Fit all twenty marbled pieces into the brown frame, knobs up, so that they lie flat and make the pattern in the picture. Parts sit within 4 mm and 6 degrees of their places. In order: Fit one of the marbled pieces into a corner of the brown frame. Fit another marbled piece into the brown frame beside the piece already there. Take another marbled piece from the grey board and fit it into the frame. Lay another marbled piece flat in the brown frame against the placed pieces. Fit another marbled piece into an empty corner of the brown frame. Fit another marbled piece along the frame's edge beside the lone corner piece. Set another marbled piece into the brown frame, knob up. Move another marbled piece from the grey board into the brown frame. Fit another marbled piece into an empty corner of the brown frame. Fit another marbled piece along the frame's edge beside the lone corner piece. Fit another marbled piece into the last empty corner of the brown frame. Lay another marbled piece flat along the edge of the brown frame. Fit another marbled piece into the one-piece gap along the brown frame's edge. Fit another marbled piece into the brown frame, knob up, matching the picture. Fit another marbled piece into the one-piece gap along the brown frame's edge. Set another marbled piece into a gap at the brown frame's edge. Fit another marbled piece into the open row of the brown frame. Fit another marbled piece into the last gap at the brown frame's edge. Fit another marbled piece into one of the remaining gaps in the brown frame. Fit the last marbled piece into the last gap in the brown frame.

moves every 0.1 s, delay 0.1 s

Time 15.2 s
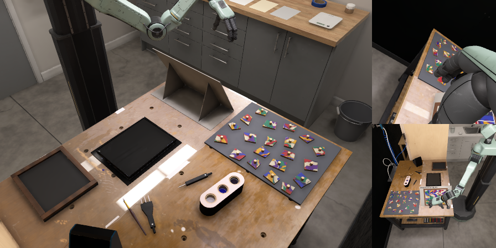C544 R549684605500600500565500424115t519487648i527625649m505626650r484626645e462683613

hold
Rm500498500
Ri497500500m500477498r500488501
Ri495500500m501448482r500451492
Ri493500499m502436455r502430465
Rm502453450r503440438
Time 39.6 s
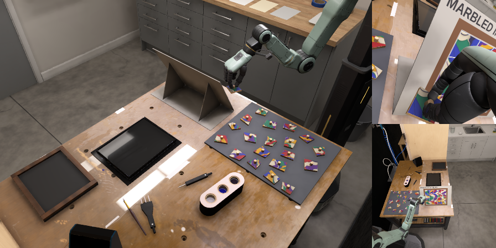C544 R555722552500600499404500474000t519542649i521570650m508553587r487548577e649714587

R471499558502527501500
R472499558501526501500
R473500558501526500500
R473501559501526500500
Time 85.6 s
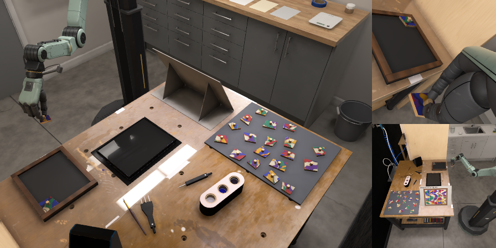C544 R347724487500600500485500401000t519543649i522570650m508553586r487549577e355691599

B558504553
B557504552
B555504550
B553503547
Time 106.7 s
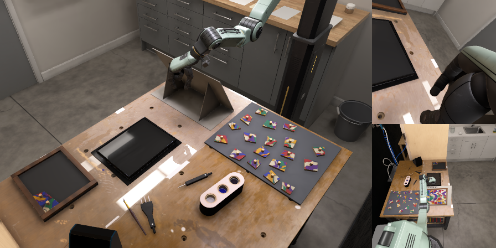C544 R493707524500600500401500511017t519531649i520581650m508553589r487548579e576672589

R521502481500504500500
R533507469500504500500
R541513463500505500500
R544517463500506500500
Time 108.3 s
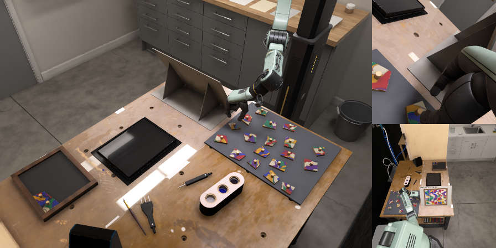C544 R557742509500600499412500547017t519531649i520581650m508553589r487548579e610684581

hold
hold
R500499501
R500500501t500503500i500497500
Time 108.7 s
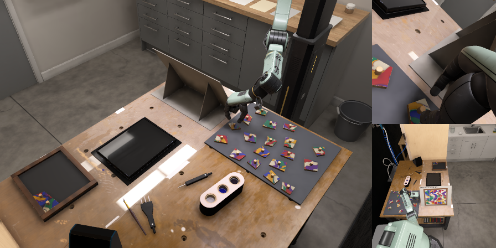C544 R557743509500600500412500547017t519531649i520581650m508553589r487548579e610684581

R501506500500501500500t500507500i501494500
R502512500i501493500
R502512500t500506500i501493500
R501511500t500505500i500494500
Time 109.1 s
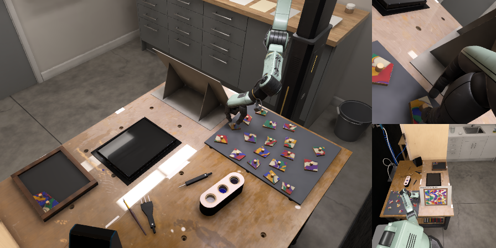C544 R557748509500600500412500548006t519538649i521574651m508553589r487548579e610684581

R500508500t500505500i501494500
R500505500t500505500i501493500
Rt500506500i501493500
Rt500503499i500497499
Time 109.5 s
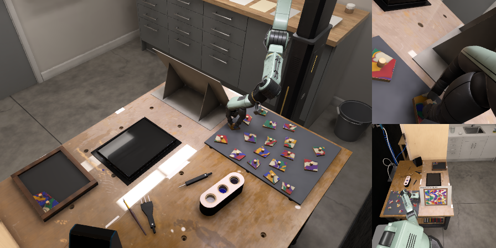C544 R557750509500600500412500548000t519542650i522569652m508553589r487548579e610683580

Rm500500498r500500498
hold
Rt501502499m500500498r500500498
R500499500
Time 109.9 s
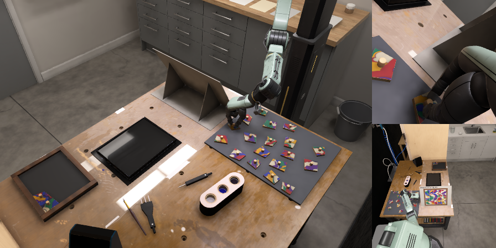C544 R557750509500600500412500548000t519542649i521569651m508553587r487548578e610683580

R500495500
R500489500
R500482501
R500477501
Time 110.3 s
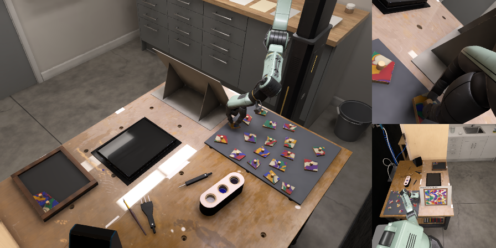C544 R557745509500600499412500548000t519542649i521569651m508553587r487548577e610684581

R500484500
R500495500501500500500
hold
hold
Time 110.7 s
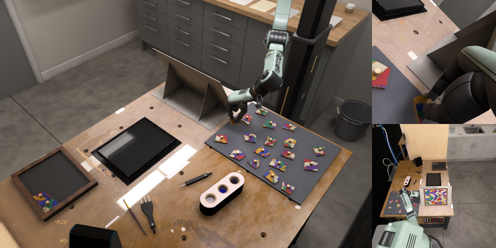C544 R557741509500600500412500548000t519542649i521569651m508553587r487548577e610684581

R504492504500499500500
R509484509500498500500
R512482516500496500500
R514483521500495500500
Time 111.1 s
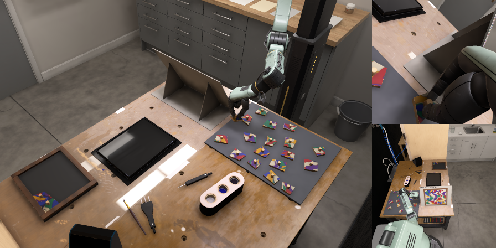C544 R560736512500600500411500545000t519542649i521569651m508553587r487548577e612689585

R509484526501494500500
R501485531501492499500
R495487534501492499500
R482488541501491500500
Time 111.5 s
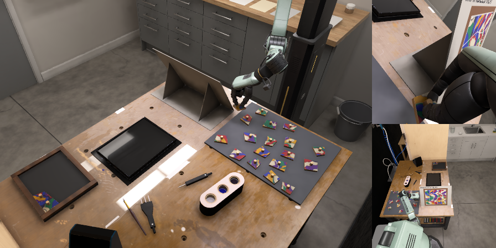C544 R562729525500600500406500534000t519542649i521569651m508553587r487548577e614700597

R469488547501490500500
R460490549500490500500
R456493547500490500500
R455495545501491500500
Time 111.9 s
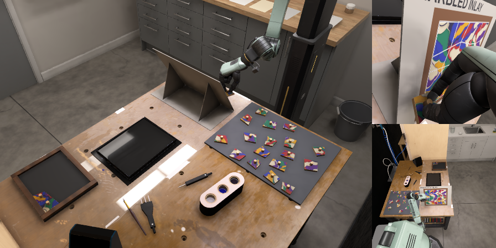C544 R546724546501600499402501519000t519542649i521569651m508553587r487548577e609709612

R454496543501492501500
R454498543500492501500
R454498544500492500500
R454498545500492500500
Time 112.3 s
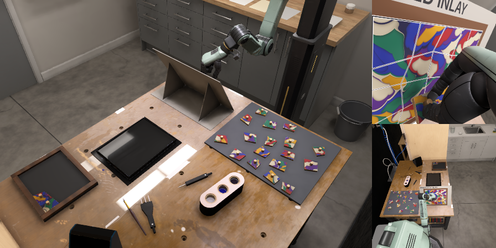C544 R525723566501600500400501506000t519542649i521569651m508553587r487548577e602711624

R455499545500492501500
R456500546500493501500
R457499547500493501500
R458499548500492501500
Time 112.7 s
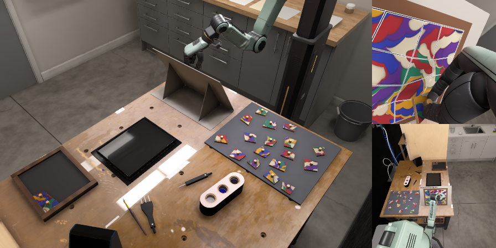C544 R505723587501600500400501493000t519542649i521569651m508553587r487548577e594712633

R459500548500492501500
R459500548500492501500
R460500549500491501500
R461500550500491501500
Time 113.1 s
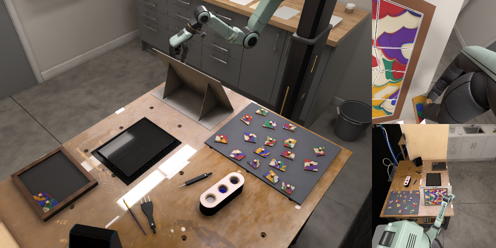C544 R486723609501600500402501479000t520542649i521569651m508553587r487548577e585709642

R462500549500491501500
R468500540500492501500
R477500529500494501500
R488500515
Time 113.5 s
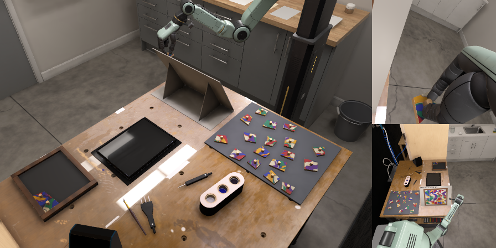C544 R472723627500600500405500467000t520542649i521569651m508553587r487548577e575704650

hold
hold
hold
hold
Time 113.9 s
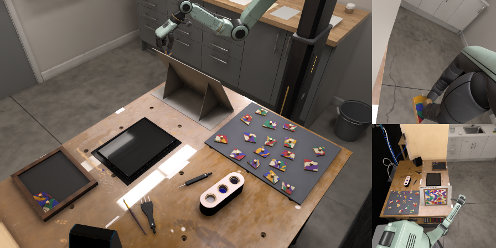C544 R471723628500600500406500467000t520542649i521569651m508553587r487548577e575704651

B502500500
B507500501
B516500502
B525500503
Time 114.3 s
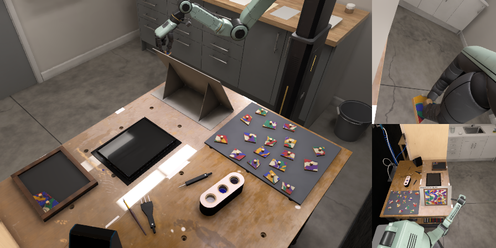C544 R469722629499600500406500467000t520542649i521569651m508553587r487548577e572704653

B534500503
R498501502 B541500504
B547500505
B552500506
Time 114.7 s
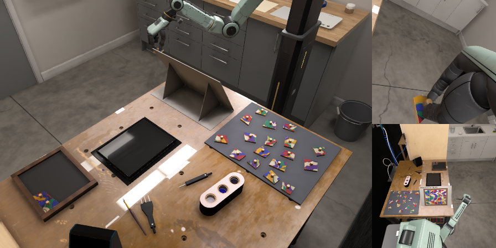C544 R455723639500600500406500466000t520542649i521569651m508553587r487548577e558704664

B556500506
B558500507
B559501507
B559501507
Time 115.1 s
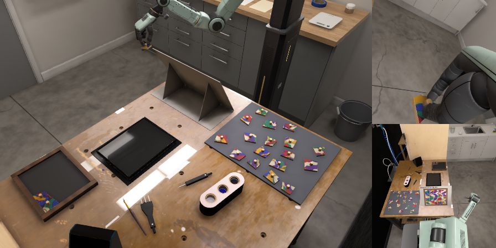C544 R436723652500600500407500464000t520542649i521569651m508553587r487548577e538704678

B557500505
B554500504
B549500506
B543500505
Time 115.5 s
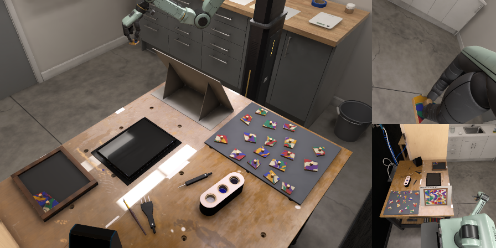C544 R417723664500600500407500462000t520542649i521569651m508553587r487548577e519704692

B537500504
B529500504
B520500503
R502499499500500500500 B512500501
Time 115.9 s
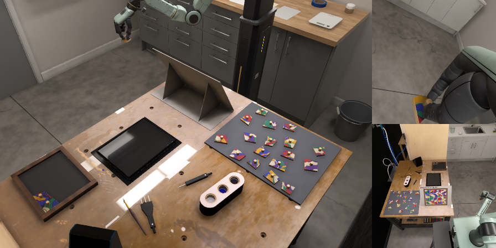C544 R406723670500600500408500461000t520542649i521569651m508553587r487548577e509704700

hold
B502500501
B504500504
B507500506
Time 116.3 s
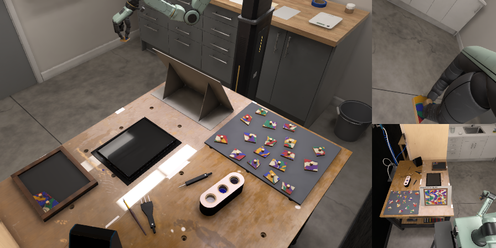C544 R406723670500600500408500461000t520542649i521569651m508553587r487548577e507704701

B510500509
B513500511
B516500513
B518500516
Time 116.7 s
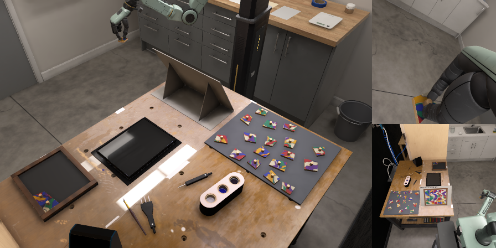C544 R402723668500600500409500458000t520542649i521569651m508553587r487548577e502704702

B521501519
B524501521
B526501521
R499500500 B529501522
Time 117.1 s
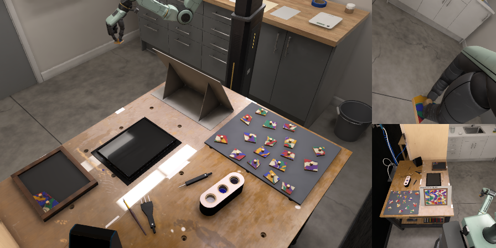C544 R396723662500600500412500452000t520542649i521569651m508553587r487548577e494704703

B531501525
B534501528
B536501530
B538501532
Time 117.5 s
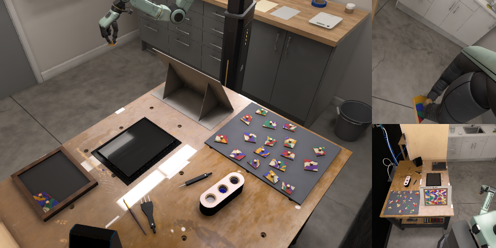C544 R387723655500600500417500445000t520542649i521569651m508553587r487548577e481704703

B540501534
B543502535
B545502538
B547502538
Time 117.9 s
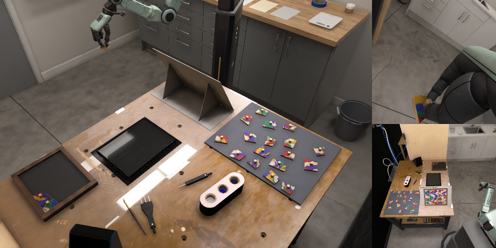C544 R378723644500600500424500436000t520542649i521569651m508553587r487548577e466704703

B549502539
B550502542
R500500499 B552502544
R501500499 B554502545
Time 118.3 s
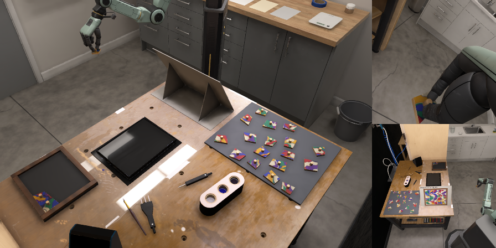C544 R368723630500600500433500426000t520542649i521569651m508553587r487548577e447704700

B555503546
B557503548
B559503547
B560503549
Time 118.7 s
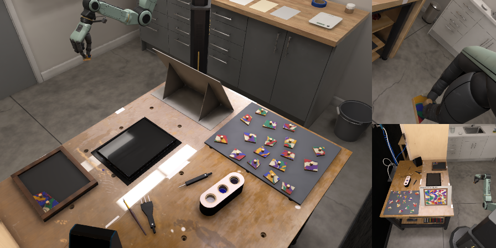C544 R359723613500600500445500417000t520542649i521569651m508553587r487548577e427704694

B560503550
B562503551
B563503553
B564504554
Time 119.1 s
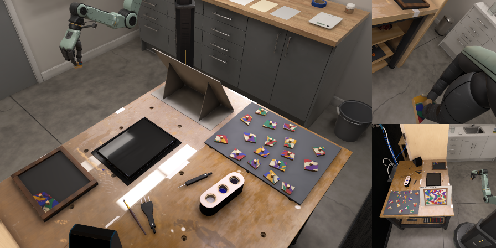C544 R352723593500600500459500409000t520542649i521569651m508553587r487548577e406704684

B565504554
B565504552
B566504553
B566504554
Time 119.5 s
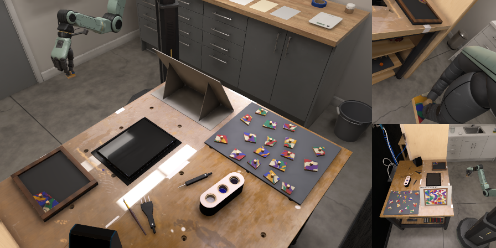C544 R349723571500600500475500403000t520542649i521569651m508553587r487548577e386704670

B566504555
B567504555
B567504554
B567504554
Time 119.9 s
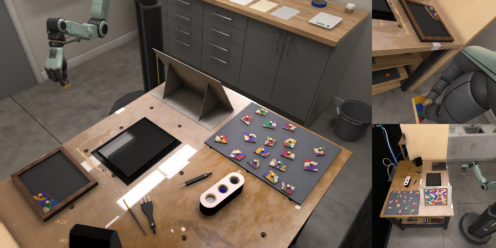C544 R350723548500600500493500400000t520542649i521569651m508553587r487548577e369704652

B566504554
B566504553
B566504553
B566503552
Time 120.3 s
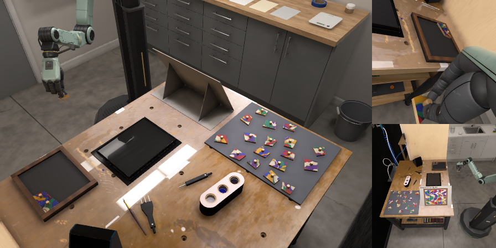C544 R355723526500600500511500401000t520542649i521569651m508553587r487548577e355704632

B565503551
B564503552
R501500500 B564503552
B562503550
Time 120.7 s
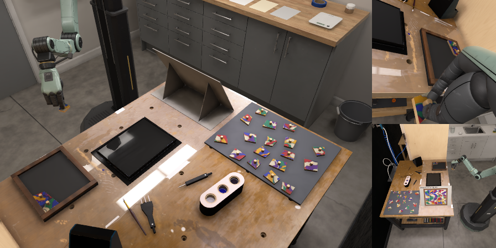C544 R362723505500600500528500404000t520542649i521569651m508553587r487548577e345704610

B561503550
B561503549
B560503548
B558503547
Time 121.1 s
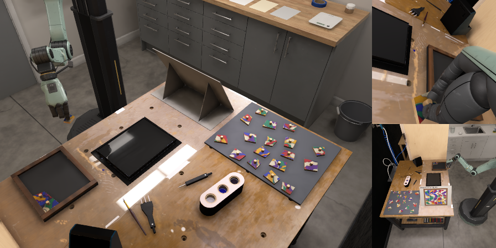C544 R373723488500600500543500410000t520542649i521569651m508553587r487548577e339704588

B556502545
B555502543
B553502544
B552502543
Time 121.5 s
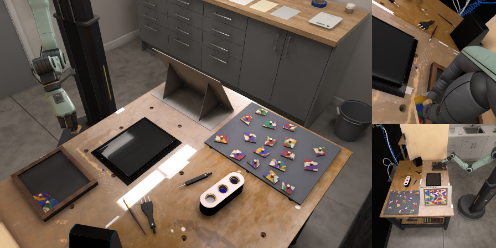C544 R385723473500600500555500417000t520542649i521569651m508553587r487548577e337704567

R500500500 B550502541
B548502539
B546502537
B544502535
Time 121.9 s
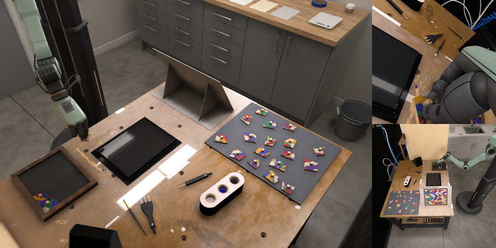C544 R398723462500600500566500425000t520542649i521569651m508553587r487548577e337704549

B542501534
B540501531
B538501531
B536501529
